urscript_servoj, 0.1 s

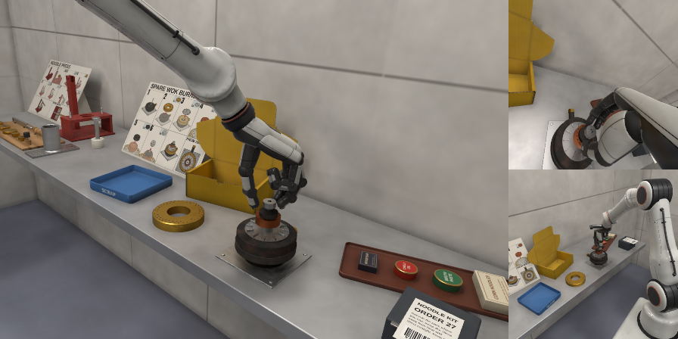R joints 35 23 101 -10 21 2, 619 -377 949, 2 0 -100, 78 -63 1, 37, tips 21 37 177, 33 95 178, 9 95 178, -14 57 93, -30 56 84. Torso joints 509. Camera -5 -717 1285, 80 49 -36, 54 -84 7
servoj([0.6182, 0.4021, 1.7711, -0.1728, 0.3607, 0.0426])
rq_move(187)
set_thumb([0.021, 0.037, 0.177])
set_index([0.033, 0.095, 0.178])
set_middle([0.009, 0.095, 0.178])
set_ring([-0.014, 0.057, 0.093])
set_little([-0.030, 0.056, 0.084])
set_torso([0.509])

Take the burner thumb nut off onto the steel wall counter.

servoj([0.5787, 0.4042, 1.7648, -0.5003, 0.4164, 0.4527])
set_thumb([0.022, 0.037, 0.177])
set_ring([-0.014, 0.057, 0.094])
